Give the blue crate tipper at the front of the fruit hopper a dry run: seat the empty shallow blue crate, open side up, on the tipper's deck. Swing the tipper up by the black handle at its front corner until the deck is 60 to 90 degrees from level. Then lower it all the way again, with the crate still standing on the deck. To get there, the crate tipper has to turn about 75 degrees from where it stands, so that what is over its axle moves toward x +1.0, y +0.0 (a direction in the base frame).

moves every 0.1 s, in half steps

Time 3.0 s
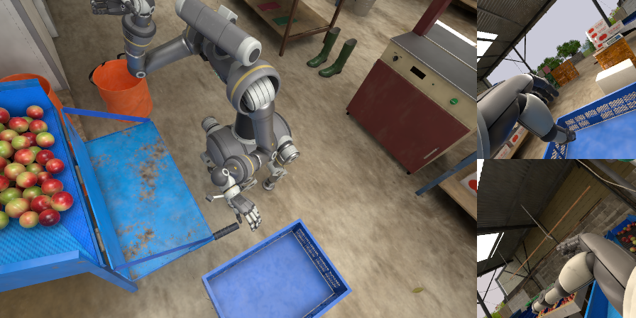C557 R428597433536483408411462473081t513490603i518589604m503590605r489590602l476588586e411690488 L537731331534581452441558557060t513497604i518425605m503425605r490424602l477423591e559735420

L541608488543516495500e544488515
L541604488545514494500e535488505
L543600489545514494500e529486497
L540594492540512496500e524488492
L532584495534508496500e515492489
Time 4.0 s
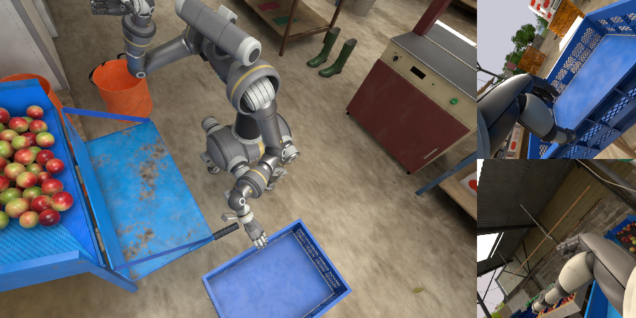C557 R427597432536483408411463473081t513490603i518589604m503590605r489590602l476588586e411690488 L550769329535593491455525586060t513497604i518425605m503425605r490424602l477423591e569731420

L500500500
Lt500498500i500502500
L505508498503500503500t500495500i500505500m500504500r500504500l500504501
L514522492505498510500t500494500i500506500m500505500r500505500l500505501
L519542490507496520500t500494500i500506500m500505500r500505500l500505500
L518564492508496524500t500495500i500506500m500505500r500505500l500504500
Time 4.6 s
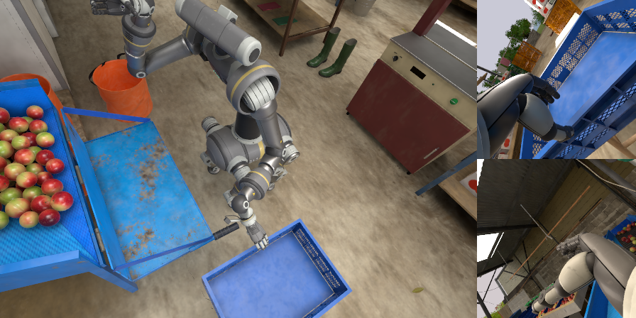C557 R427597432536483408411463473081t513490603i518589604m503590605r489590602l476588586e411690488 L553774328527596495452518586049t513491604i518431605m503429605r490429602l477428592e569731420

L513578494508498524500t500495500i500505500m500505500r500505500l499504500
L506582496507498520500t500496500i500505500m500505500r500505500l499505500
L503572497504498512500t500496500i500505500m500505500r500505500l500505500e491504490
L501558498t500496500i500504500m500505500r500505500l500505500
L502544501t500496500i500504500m500505500r500505500l500505500
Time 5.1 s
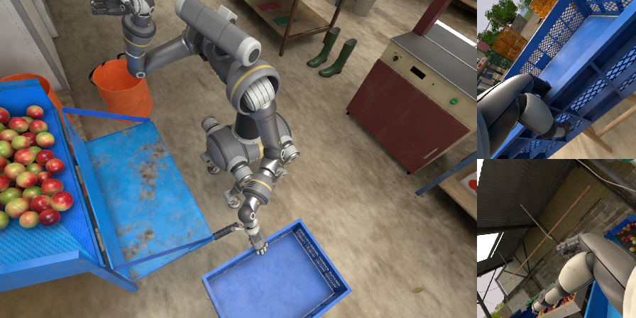C557 R427597432536483408411463473081t513490603i518589604m503590605r489590602l476588586e411690488 L554794327513599500448507585034t513484604i518439605m503437605r490437602l477436592e567732419

L500532500t500497500i500504500m500505500r500505500l500505500
L500520500t500497500i500504500m500505500r500505500l500505500
Lt500497500i500504500m500505500r500505500l500505500
Lt500496500i500504500m500505500r500505500l500505500
Lt500496500i500504500m500505500r500505500l500505500
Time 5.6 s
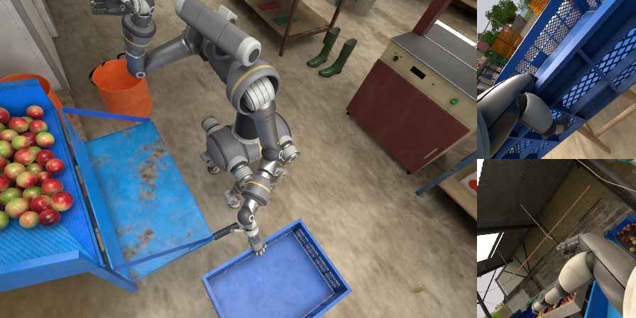C557 R427597433536483408411463473081t513490603i518589604m503590605r489590602l476588586e411690488 L554799327513599499448507585022t513480604i518445605m503445605r490445602l477444592e565733418

Lt500496500i500504500m500505500r500505500l500505500
Lt500496500i500504500m500505500r500505500l500505500
Lt500496500i500504500m500506500r500505500l500505500
Lt500496500i500505500m500500499r500501500l500505500
Lt500498500i500505500m500499499r500499500l500500499
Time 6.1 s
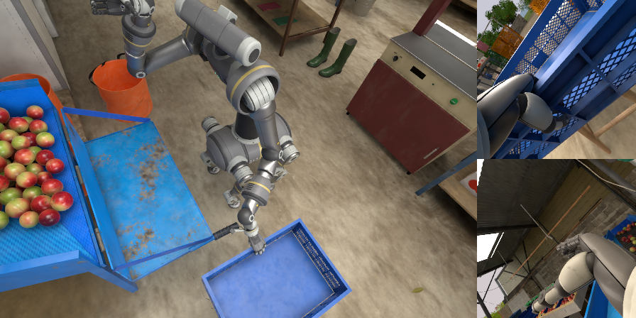C557 R427597432536483408411463473081t513490603i518589604m503590605r489590602l476588586e411690488 L554799327513599499448507585012t513475605i518451605m503451606r490450603l477451592e565733418

Li500501499m500503499r500501499l500501500
Lt502480493i499509496m500508498r500503499l501502500
Lt504465481i499518491m501512495r500505498l501502500
Lt506458473i499523488m501514493r501506498l501504499
hold
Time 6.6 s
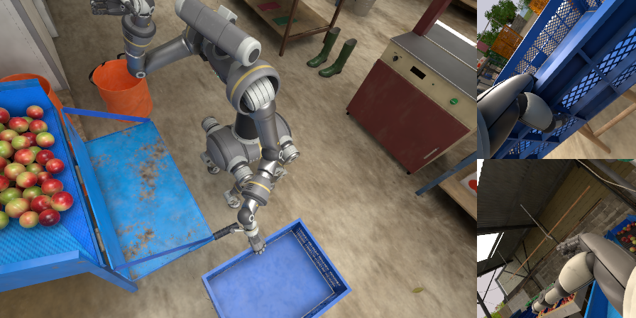C557 R427597432536483408411463473081t513490603i518589604m503590605r489590602l476588586e411690488 L554799327513599500449507586008t513472604i516452605m503452605r489451602l477451592e565733418

Li500523488m501515493
Ll501504499
Lr500506498
L500494500496500499500
L497486501491500496500
L497474501486502492500
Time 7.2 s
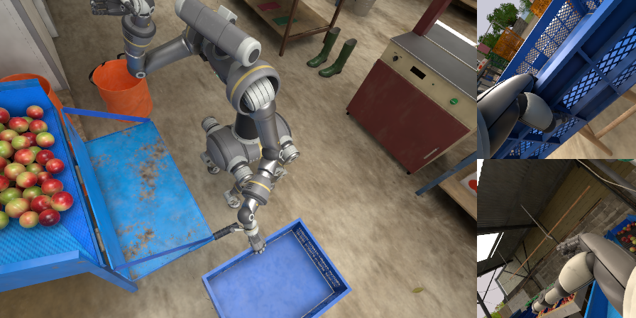C557 R427597432536483408411463473081t513490603i518589604m503590605r489590602l476588586e411690488 L554798327514599497450510586008t513472604i518452605m502452606r489452602l477451592e566733419

L497466503482504491500e517496517
L499460504479504487500e529488514
L499454504475504486500e526490517
L496440505477504487500
L494426510485504490500
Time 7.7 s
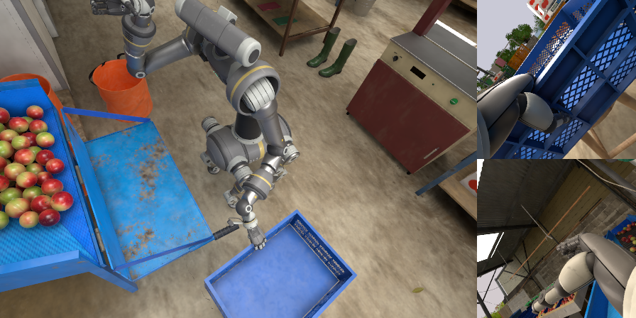C557 R427597432536483408411463473081t513490603i518589604m503590605r489590602l476588586e410690488 L554787328521596482455526585008t516474604i518453605m502455605r490455601l478454591e572731424

L493422512490502494500
L493432512t503457473i498520489m502511493
L494456510
L499480504
L500492500
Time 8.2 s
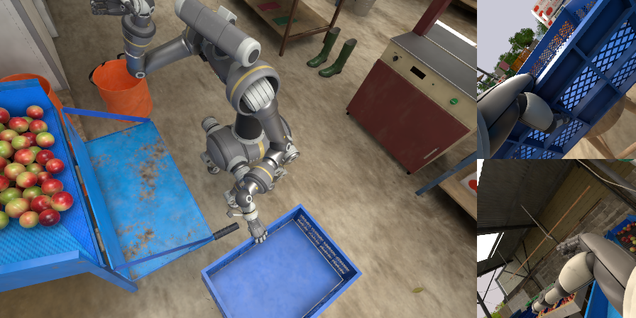C557 R427597432536483408411463473081t513490603i518589604m503590605r489590602l476588586e410690488 L552774331522596480456528585008t515475604i518454605m504455605r490455601l477454591e574729427

hold
hold
Lt503457473r500502499l502502499
hold
L503494499
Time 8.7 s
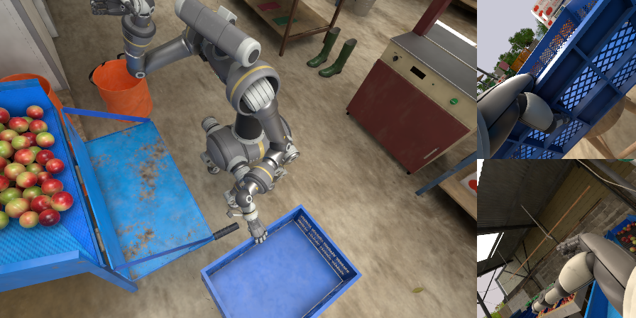C557 R427597432536483408411463473081t513490603i518589604m503590605r489590602l476588586e410690488 L552774331522596480456528585008t515475604i518454605m504455605r489455601l478454591e574729427

hold
hold
L500494500
Lt502457473l500501500
R501496503e500496511 L500492500
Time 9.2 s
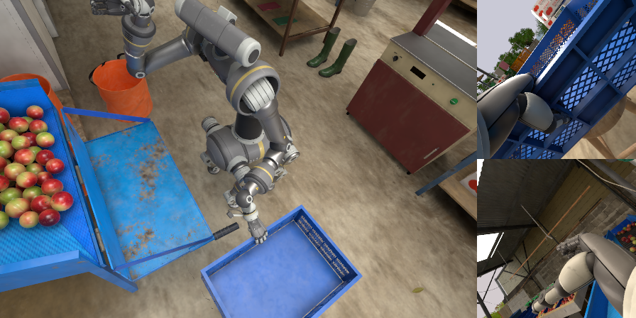C557 R427597432536483408411463473081t513490603i518589604m503590605r489590602l476588586e410690488 L552774330522596480456528585008t515475604i518454605m504455605r489454601l478453591e574729427

R509480506499500502500e492472546 L496478499491500496500e466506527
R513460510499500504500e496444580 L494460498490500498500e431508544
R508450512e508434589 L496448500t502457473l501502499e420498546
R502456505e519440578 L501450503e423484538
R493470497501500498500e526454564 L505462504e429478532
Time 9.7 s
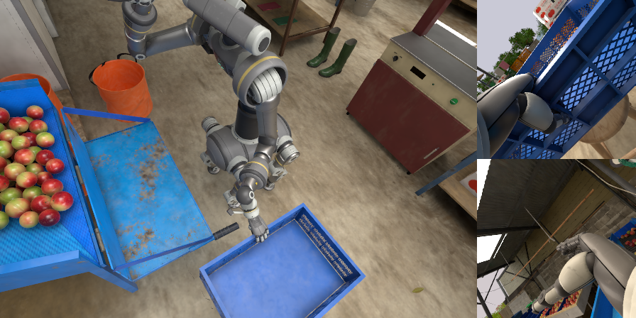C557 R430586434536483408412461473081t513490603i518589604m503590605r489590602l476588586e413673509 L552764330520596479455528585008t514475604i518454605m504455605r489454601l478453591e555727435

R484488492501500496500e520472549 L505476504495500491500e435482528
R486504492501500496500e506490528 L505492504e450494519
R489508496 Le475502514
hold
R505494504 L498488499490500494500
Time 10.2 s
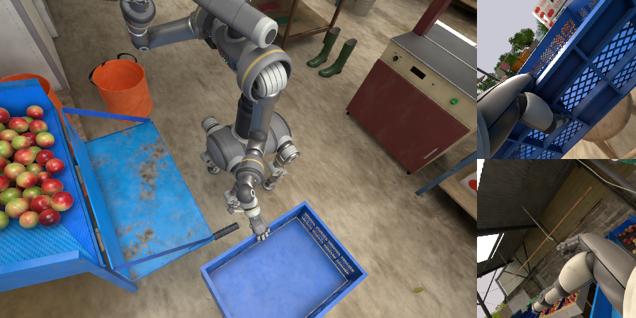C557 R427586432536483408411463472081t513490603i518589604m503590605r489590602l476588586e414672512 L552763330522596480456528585008t514475604i518454605m504455605r489454601l478453591e549727437

L500490500488500493500
R501498503 L499490504488500493500t502457473i499519490m500512492r501502500l502502499
R502492501 L493484512490502494500e522498511
R509482504 L487470523491504494500e542496514
R516474504 L480458533491506494500r500503499l501500500e548492519
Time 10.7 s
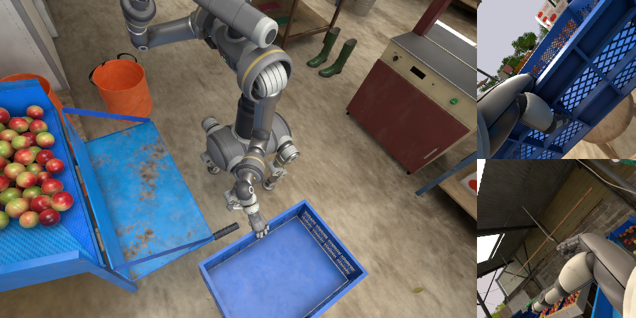C557 R428584432536483408411462473081t513490603i518589604m503590605r489590602l476588586e413671511 L551760333523595477458531585008t514475604i517454604m508455605r490454602l479453591e554726439

R517468505 L470450544493510495500e554486521
R524458505 L458440557493510495500e562482518
R528450505 L449434564493510495500e564482508
R529446503 L441436563493510497500e560482496
R531444504 L436440563494510498500e549484479
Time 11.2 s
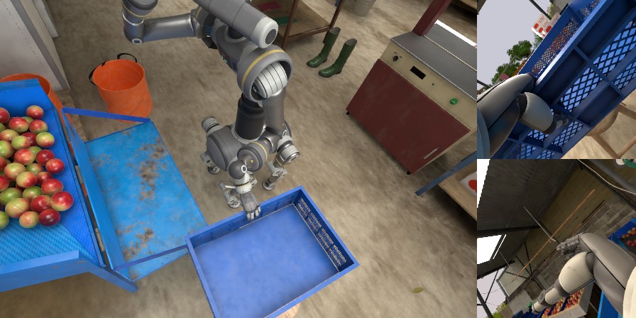C557 R435572433536483408411463472081t513490603i518589604m503590605r489590602l476588586e410658505 L538746347521594475466531589008t514475604i517454604m507455605r489455602l479452591e570722442

R535440505 L433440562495510496500e539488462
R533440504 L430444558495508496500e523494447
R530442505 L426446552494508498500e490504455
R530444505 L422448551494508498500e458516477
R530446505 L418450549493508497500i499518491m497513492r501504499l499501500e437522486
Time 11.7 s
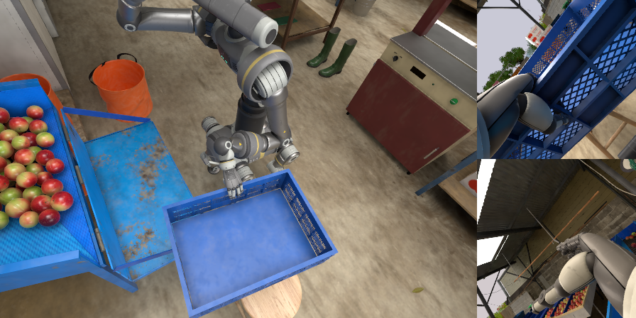C557 R444556434536483408412462472081t513490603i518589604m503590605r489590602l476588586e410640499 L518732363519595475474529592008t514475604i517454604m507455605r489455602l479452591e571722432

R526452504 L417452547493508497500e426520490
R523460502 L416452544493510497500e417518504
R517468505 L417450547493510497500e414514505
R511478504 L420448550493510497500i498517491m499512492l501502499e418508500
R507486503 L425446554493512497500e421504510
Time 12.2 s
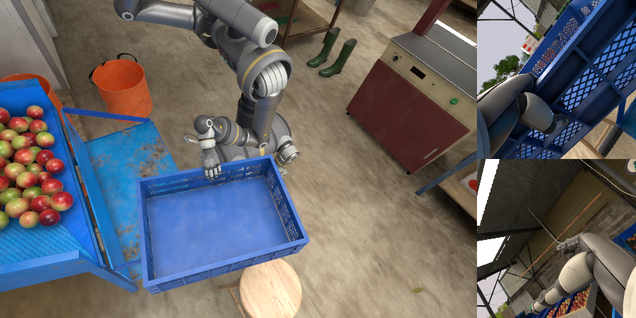C557 R449546434536483408411463473081t513490603i518589604m503590605r489590602l476588586e412629495 L496719376517595474482529594008t514475604i518454605m506455605r490455602l478452591e548727432

L433442560493514497500e426500518
L442446570491516496500m498513491r500505498l501501500e442496516
R499500502 L456458579490522498500e472496523
L473486584492528499500e512500524
L493528579493532497500m502510494r501505498e567502522
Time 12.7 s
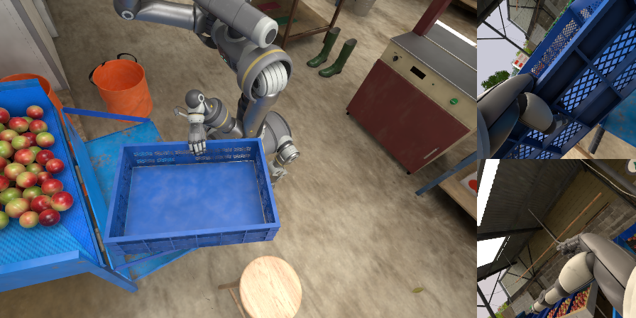C557 R449546434536483408411463473081t513490603i518589604m503590605r489590602l476588586e412628495 L482709396512595471500529596008t513475604i518454605m501456604r489455602l478452591e536726439

L508562568493534497500m503509495r501505498e609498517
L513580559494534500500e624492506
L513574555494534500500m501511493e612488493
L503548557494536500500e581488487
L488512562494536500500e542494493
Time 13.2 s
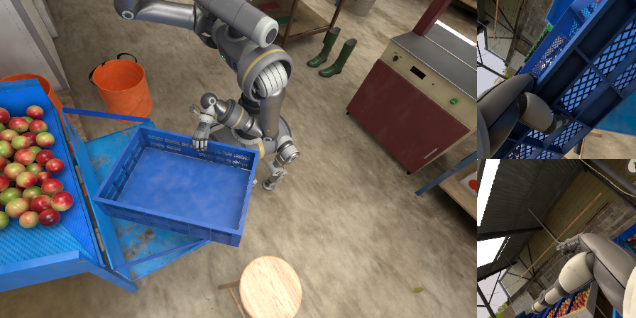C557 R450546434536483408411462473081t513490603i518589604m503590605r489590602l476588586e412628495 L483727413503595469532528590009t513476604i518454605m506455605r489456602l478452591e562724441

L470478570493534502500m499512492r501506498l500501500e500502506
L457470577493532502500e477506515
L450496579492530503500m500511493r501506497e478506513
L453532570492528503500t504456473m502509495r501507497e494504500
L458564548493528502500e506504479
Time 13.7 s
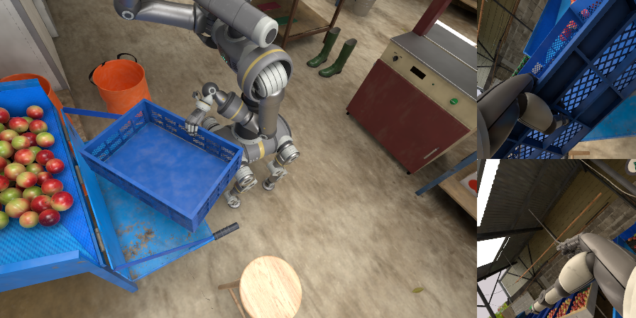C557 R449546434536483408411463473081t513490603i518589604m503590605r489590602l476588586e412628495 L472728433494595470558528577008t513476604i518455605m501455604r489456603l478452591e558725444

L462582526495526502500e514504460
L465592508494526504500e515504446
L467596491494524504500e511502440
L469596479494522504500e507500438
L471592471496522505500m501510494r502508496l500502499e508498447
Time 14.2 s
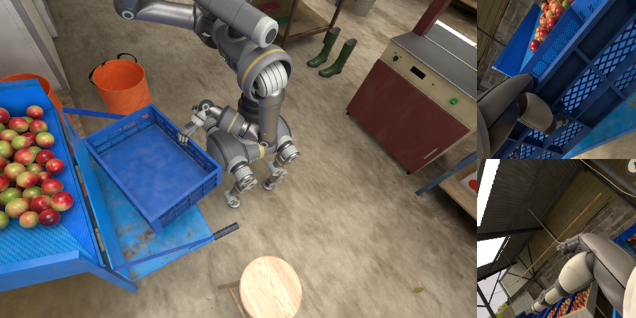C557 R450546434536483408411462473081t513490603i518589604m503590605r489590602l476588586e412628495 L462754435489595472575526560009t513476604i518455604m503455605r489456603l478452591e559725432

L469590464495522507500e505498455
L470586460495522507500
L473574459495520507500i499516492m503508495r501507497l500501500
L478560463495516507500
L482548469495512507500
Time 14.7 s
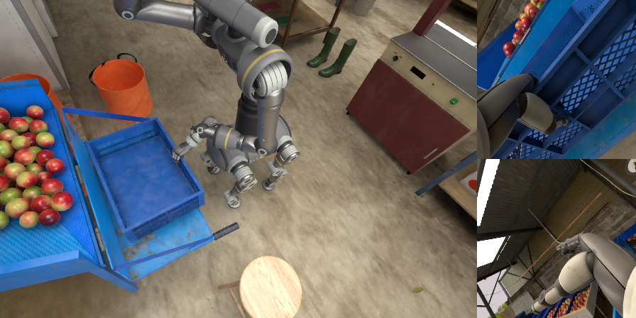C557 R449546434536483408411462473081t513490603i518589604m503590605r489590602l476588586e412628495 L454777426484596476586526544009t513476604i515455604m502455604r489456603l477452591e556725421

L486538475495510507500
L490524483i501517491m502509494
L493510491497504507500
hold
L501496498494500509500i498515493m500510494r501508496l499501500
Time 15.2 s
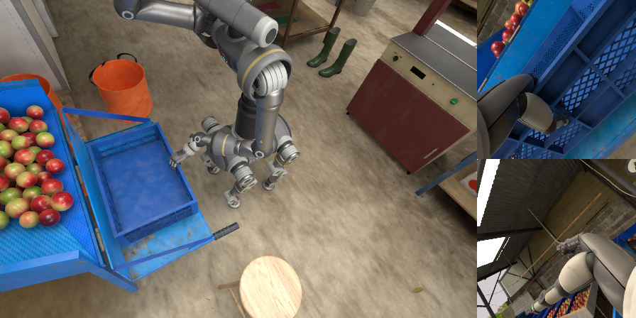C557 R449546434536483408411462473081t513490603i518589604m503590605r489590602l476588586e412628495 L452784422483596478589525539009t514476604i519455604m505455604r489456603l477452591e553725417

L501494498
L500494500496498511500
L500494500497498514500i497514493m497511493r502508496l501502500
L500494500497500514500
Li496513493m497512493l502502499
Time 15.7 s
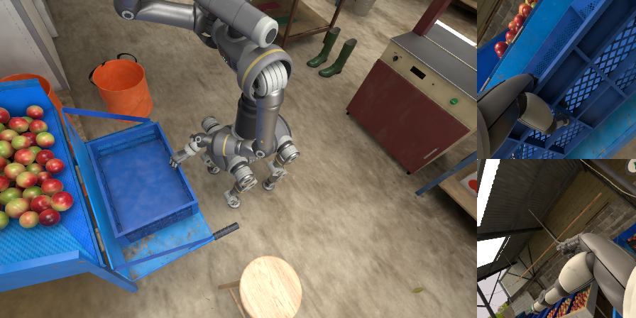C557 R450546434536483408411462473081t513490603i518589604m503590605r489590602l476588586e412628495 L452784422480595477587528540009t515477604i523456604m507456604r489457603l477453591e553725418

L500492500496500509500
L500492500496500509500i493511494m498510494l502502499
Lm500508495l501501500
L501494498i496513493m501506496
Li500515493m502506497
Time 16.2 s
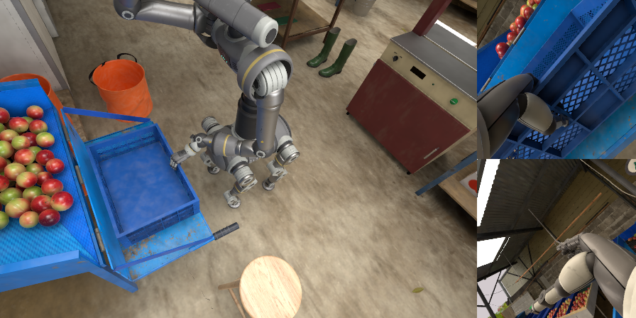C557 R449546434536483408411462473081t513490603i518589604m503590605r489590602l476588586e412628495 L452784422479595478587529540009t512477604i515455604m502456604r489457602l478453591e554725418

L500494500496500509500
L497494501
hold
Li498513494m502507496r502508495l500501500
L500492500
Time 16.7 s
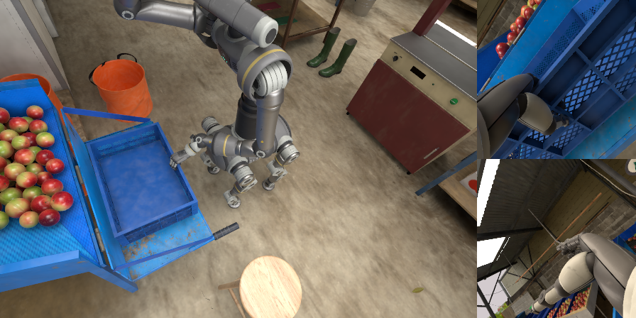C557 R449546434536483408411462473081t513490603i518589604m503590605r489590602l476588586e412628495 L452784422478595478587530540009t513477604i520455604m503456604r490457602l478452591e554725418

R504498501
Lt504454472m500508495r500505497
L494500498498500506500
L488508491499498504500
R499500502 L487516490501496503500e475504497
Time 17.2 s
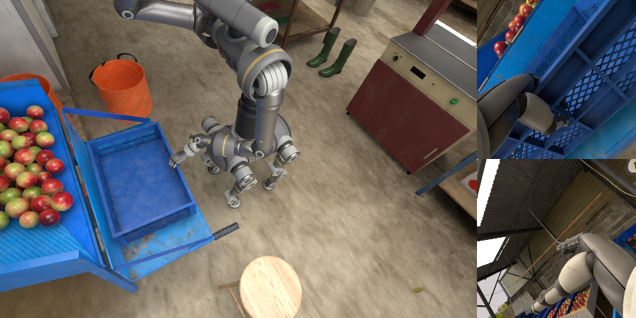C557 R450546434536483408411462473081t513490603i518589604m503590605r489590602l476588586e412628495 L450785422479595479587528540009t513478604i523456604m503456604r490456602l478451591e552725418

L488522493501496503500i493513493m501507496r500506496l501502499e475504499
L490526492500496504500e478504506
L493528495498498506500e483504510
L496522499i493514493r501507496l500501500e489504511
L500518500e494502510
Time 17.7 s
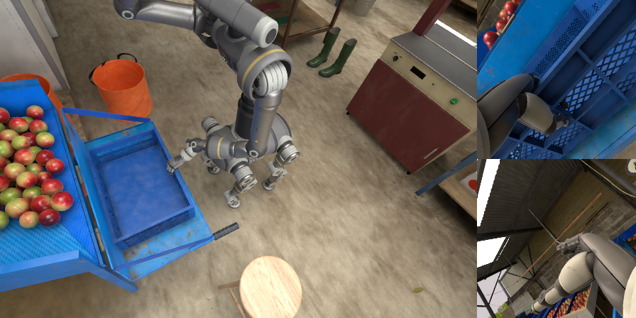C557 R450546435536483408411462473081t513490603i518589604m503590605r489590602l476588586e412628495 L448793420482596480587525543009t513477604i521455604m503456604r489456602l479452591e546726418

L503508499t506453471i495515492e498502506
L503500499i500514493e500502504
Le500502504
Lt505455471i497515492
L502502501503500497500t504457477i494516492m501507496r501506497l500501500
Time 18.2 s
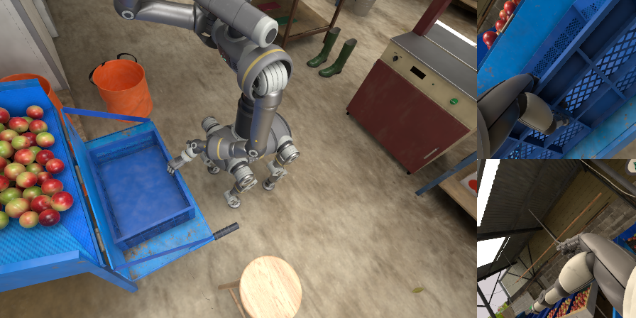C557 R450546435536483408411463473081t513490603i518589604m503590605r489590602l476588586e412628495 L448795420481596480587526543009t513476604i521455604m503455604r489455602l479452591e546726418

L500500500t501481494i498506497m501503498r501503499
L501498498t501501500i504501500m500501500r500501500l501500500
Lt501502500i504500500m500501500r500500499l500499500
Li502500500m500499500r500499500l500498500
Lt500500499i501499500
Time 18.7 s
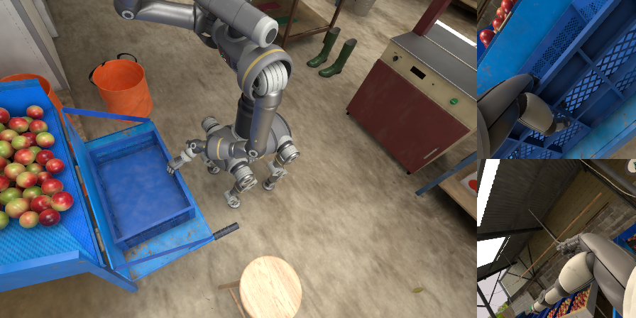C557 R450546435536483408411463473081t513490603i518589604m503590605r489590602l476588586e412628495 L448795420483597481587524543013t514479605i522453605m503454605r489454602l479451591e546725418

Li500497500m500496500r500496500l500496500
L500498500t499502500i500493500m500493500r500492500l499493500
Lt499504500i498489500m500490500r500491500l499491501
Lt499505500i498489500m500488500r500490500l499489501
Lt500507500i498489500m500488500r500489500l500490500
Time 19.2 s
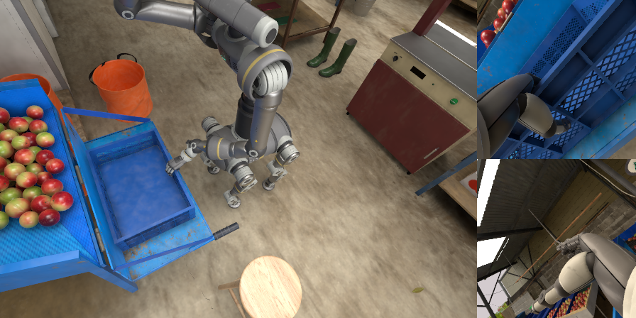C557 R450546435536483408411462473081t513490603i518589604m503590605r489590602l476588586e412628495 L448795420482597481587524543028t513483604i521442605m503443605r490444602l478440592e546725418

L500490500t500509500i497489500m500488500r500488500l500489500
L500476500t500510500i498489500m500489500r500487500l499488500
L504456500t500510500i498489500m501489500r500488500l500490499
L508440501t500507500i499492500r500491500
L523426496502492507500m500495500l500497499
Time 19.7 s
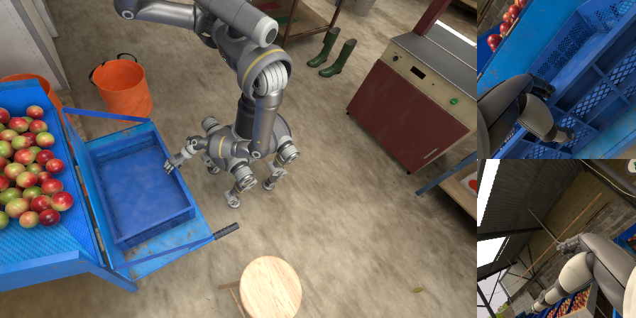C557 R450546435536483408411462473081t513490603i518589604m503590605r489590602l476588586e412628495 L449786421482597481587524543058t513496604i518426605m504425605r489425602l477424591e550725416

L540418486504482517500
L557432475507476526500
L564456463510470530500e584482505
L570476452515470532500e584476501
L574488443520470531500e582470498
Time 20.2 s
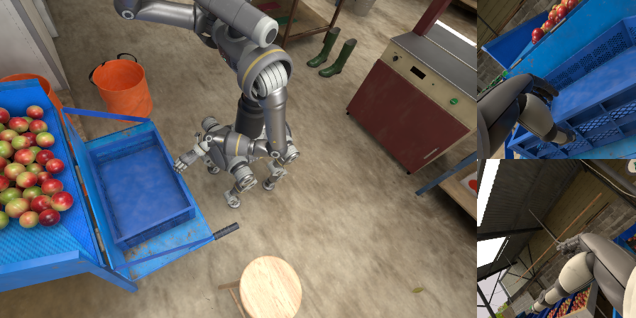C557 R450546435536483408411462473081t513490603i518589604m503590605r489590602l476588586e412628495 L463770413465592484567537564062t513498604i518424605m503423605r489423602l477422590e571721416

L579498436523470528500e578466494
L579504430526472527500
L581510426529474524500
L579514424532474521500
L580520422534476518500e550458481
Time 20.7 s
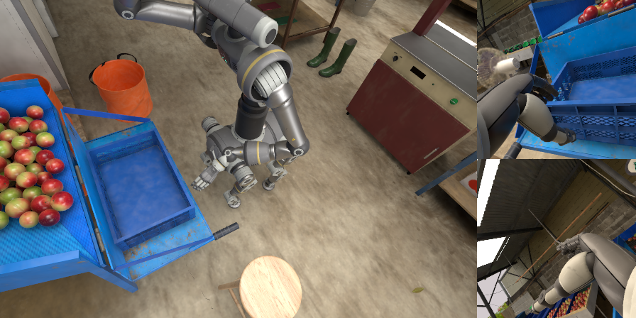C557 R450546435536483408411462473081t513490603i518589604m503590605r489590602l476588586e412628495 L485771394446584495539530587062t513498604i518424605m503423605r489423602l477422590e590710414

L580524422536476517500e543460478
L578528423537476515500e535464477
L575532424539476511500e527468476
L572534427540476507500e518470471
L572538432541476505500e512472464
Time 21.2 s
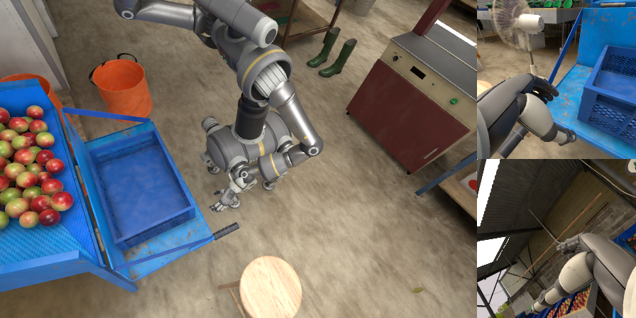C557 R450545435536483408411462473081t513490603i518589604m503590605r489590602l476588586e412628495 L506779373436576511516499599062t513498604i518424605m503423605r489423602l477422590e599700407

L568542437540476503500e504478463
L564548441540478501500e495480457
L560550446539478498500e486482447
L558554452540476496500e477484439
L552560460539476494500e465486435
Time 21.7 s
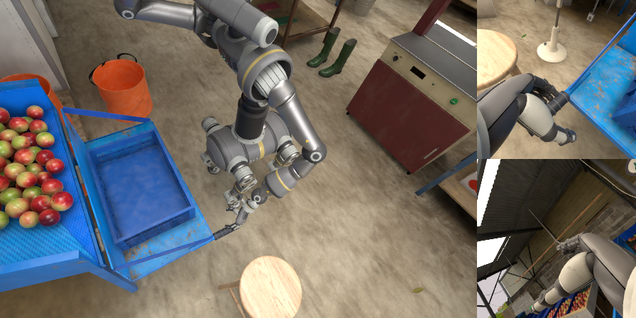C557 R450546435536483408411462473081t513490603i518589604m503590605r489590602l476588586e412628495 L523792358431568524494461592062t513498604i518424605m503423605r489423602l477422590e597695394

L547562467540476492500e452490432
L544560476536478491500
L534556483529482492500
L525546491523486492500
L519534497516490493500
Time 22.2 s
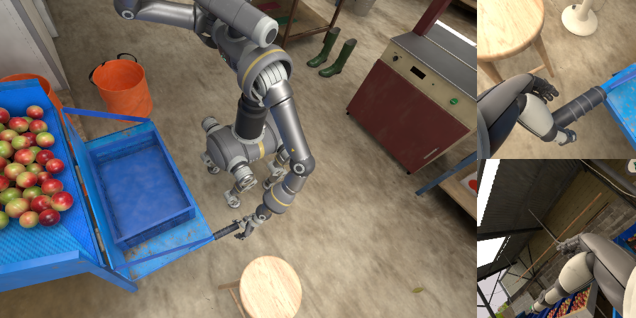C557 R450546435536483408411463473081t513490603i518589604m503590605r489590602l476588586e412628495 L533808352430564531475437574062t513498604i518424605m503423605r489423602l477422590e582695379

L511518500509494495500
hold
hold
hold
hold
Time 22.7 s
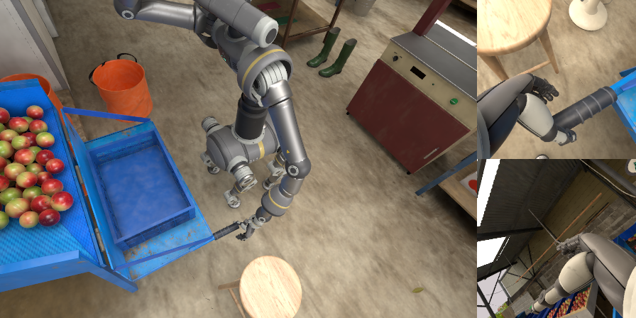C557 R450545435536483408411462473081t513490603i518589604m503590605r489590602l476588586e412628495 L534810352431564532472435570062t513498604i518424605m503423605r489423602l477422590e579695378

hold
L499502502
hold
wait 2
L486514508t500496500i500504500m500503500r500503500l500502501
L468530515t500494500i500506500m500505500r500505500l500504501
